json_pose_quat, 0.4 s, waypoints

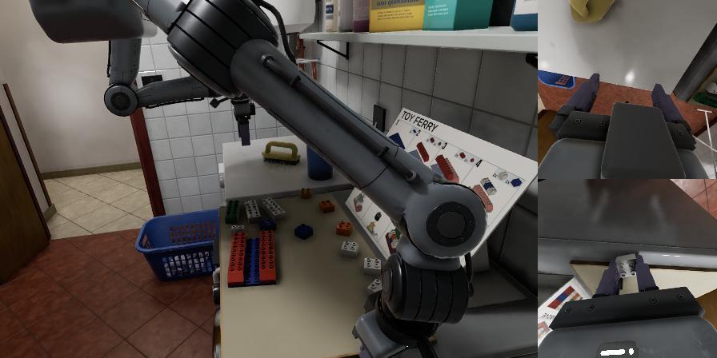R 398 -552 24, 1 36 -93, -98 -20 -9, 30. L 293 260 137, 0 0 -100, 0 -100 0, 94. Base. Camera 205 -878 474, 13 91 -40, 98 -17 -7
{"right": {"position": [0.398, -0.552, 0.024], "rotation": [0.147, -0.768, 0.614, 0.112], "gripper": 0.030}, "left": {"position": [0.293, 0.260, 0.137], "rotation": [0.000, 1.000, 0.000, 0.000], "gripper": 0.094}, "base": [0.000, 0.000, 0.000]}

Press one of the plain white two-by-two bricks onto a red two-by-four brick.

{"right": {"position": [0.396, -0.554, 0.037], "rotation": [0.147, -0.766, 0.616, 0.111], "gripper": 0.000}, "left": {"position": [0.294, 0.259, 0.137]}}
